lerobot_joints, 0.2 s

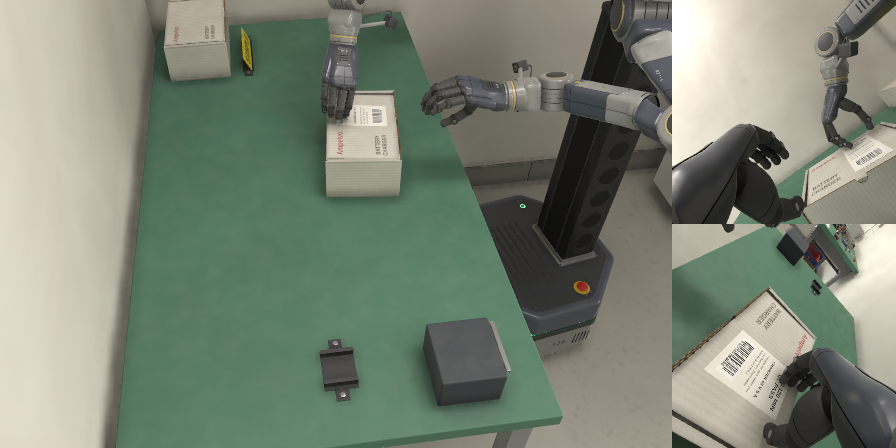R joints 20 78 -79 62 86 -65 -39, 603 -40 124, 10 -15 -98, 28 95 -12, 53, tips 15 12 124, 20 78 125, 4 82 126, -12 82 122, -27 84 109. L joints 70 78 -130 132 -44 -57 110, 455 138 191, 71 -20 -67, -65 18 -74, 50, tips 15 -15 124, 21 -79 126, 4 -79 126, -12 -80 121, -27 -82 109. Torso joints 565. Base. Camera 975 1133 1019, -20 -66 -72, -95 30 -1
{"right_j1.pos": 20.2, "right_j2.pos": 78.1, "right_j3.pos": -79.4, "right_j4.pos": 62.1, "right_j5.pos": 86.3, "right_j6.pos": -64.7, "right_j7.pos": -38.7, "right_grip.pos": 55, "right_thumb_x.pos": 15.1, "right_thumb_y.pos": 11.7, "right_thumb_z.pos": 124.3, "right_index_x.pos": 19.9, "right_index_y.pos": 77.8, "right_index_z.pos": 125.2, "right_middle_x.pos": 4.3, "right_middle_y.pos": 82.1, "right_middle_z.pos": 125.5, "right_ring_x.pos": -12.4, "right_ring_y.pos": 82.2, "right_ring_z.pos": 121.7, "right_little_x.pos": -27.4, "right_little_y.pos": 84.2, "right_little_z.pos": 108.9, "left_j1.pos": 69.9, "left_j2.pos": 77.8, "left_j3.pos": -130.0, "left_j4.pos": 131.6, "left_j5.pos": -44.0, "left_j6.pos": -57.2, "left_j7.pos": 109.5, "left_grip.pos": 52, "left_thumb_x.pos": 15.2, "left_thumb_y.pos": -14.6, "left_thumb_z.pos": 124.4, "left_index_x.pos": 20.8, "left_index_y.pos": -79.3, "left_index_z.pos": 125.6, "left_middle_x.pos": 4.2, "left_middle_y.pos": -79.4, "left_middle_z.pos": 125.6, "left_ring_x.pos": -12.1, "left_ring_y.pos": -79.7, "left_ring_z.pos": 121.2, "left_little_x.pos": -27.2, "left_little_y.pos": -81.6, "left_little_z.pos": 109.5, "t1.pos": 564.6, "forward.pos": 0.0, "left.pos": 0.0, "turn_left.pos": 0.0}

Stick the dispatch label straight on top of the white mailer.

{"right_j1.pos": 20.1, "right_j2.pos": 78.0, "right_j3.pos": -79.9, "right_j4.pos": 61.5, "right_j5.pos": 85.8, "right_j6.pos": -64.9, "right_j7.pos": -38.7, "right_grip.pos": 56, "right_thumb_x.pos": 15.2, "right_thumb_y.pos": 11.6, "right_thumb_z.pos": 124.3, "right_index_x.pos": 21.1, "right_index_y.pos": 78.0, "right_index_z.pos": 125.1, "right_middle_x.pos": 4.3, "right_middle_y.pos": 82.0, "right_middle_z.pos": 125.5, "right_ring_x.pos": -12.4, "right_ring_y.pos": 82.1, "right_ring_z.pos": 121.7, "right_little_x.pos": -27.4, "right_little_y.pos": 84.2, "right_little_z.pos": 108.8, "left_j1.pos": 69.6, "left_j2.pos": 77.8, "left_j3.pos": -129.8, "left_j4.pos": 131.5, "left_j5.pos": -43.7, "left_j6.pos": -57.2, "left_j7.pos": 109.4, "left_grip.pos": 52, "left_thumb_x.pos": 15.3, "left_thumb_y.pos": -14.6, "left_thumb_z.pos": 124.4, "left_index_x.pos": 20.8, "left_index_y.pos": -79.4, "left_index_z.pos": 125.5, "left_middle_x.pos": 4.3, "left_middle_y.pos": -78.8, "left_middle_z.pos": 125.5, "left_ring_x.pos": -12.1, "left_ring_y.pos": -79.9, "left_ring_z.pos": 121.3, "left_little_x.pos": -27.2, "left_little_y.pos": -81.7, "left_little_z.pos": 109.4, "t1.pos": 564.3, "forward.pos": 0.0, "left.pos": 0.0, "turn_left.pos": 0.0}
